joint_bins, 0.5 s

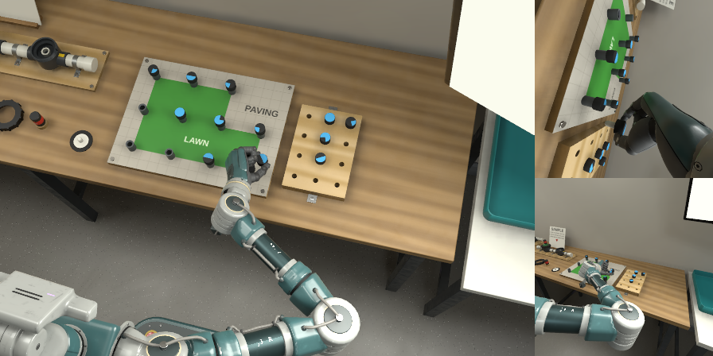R joints 53 60 -67 122 13 -60 4, 581 -204 112, 62 -51 -59, 63 77 0, 12, tips 15 28 124, 15 65 125, 7 44 64, -10 41 57, -22 41 52. Torso joints 647. Base. Camera 85 -434 1489, 31 14 -94, 24 -97 -6

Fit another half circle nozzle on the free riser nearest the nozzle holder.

145 112 109 126 153 167 89 0 128 128 128 128 128 128 128 129 128 127 129 127 128 129 127 127 128 128 128
